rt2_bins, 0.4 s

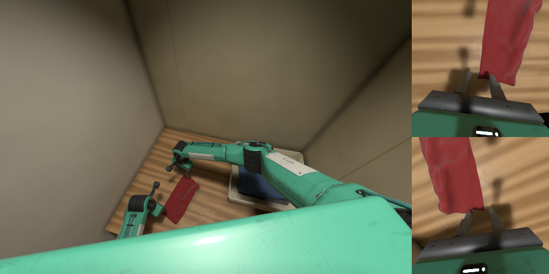R 544 59 62, -9 7 -99, 62 79 0, 42. L 370 193 58, 17 -13 -98, -61 -79 0, 42. Base. Head -9 52. Camera 129 -10 905, 61 -9 -79, -15 -99 0

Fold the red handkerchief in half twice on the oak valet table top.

0 129 125 127 121 118 130 164 128 128 129 128 128 128 158 128 128 128 128 128
